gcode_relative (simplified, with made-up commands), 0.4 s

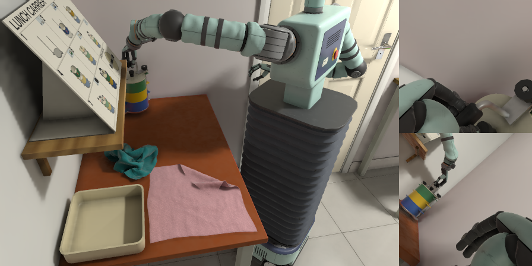R 304 -172 120, 59 41 -70, 58 39 72, 22, tips 13 22 105, 18 56 106, 4 56 105. L 663 314 240, 0 0 -100, -100 -5 0, 5, tips 12 -32 103, 17 -50 104, 3 -48 104. Base. Camera -336 1055 753, 51 -63 -59, -77 -63 1

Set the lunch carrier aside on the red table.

T1 G91 G1 X0.0 Y0.0 Z0.0 A0.0 B0.0 C0.0 S21.5
T2 G91 G1 X28.8 Y23.1 Z-3.1 A-0.2 B0.0 C9.0 S0.0
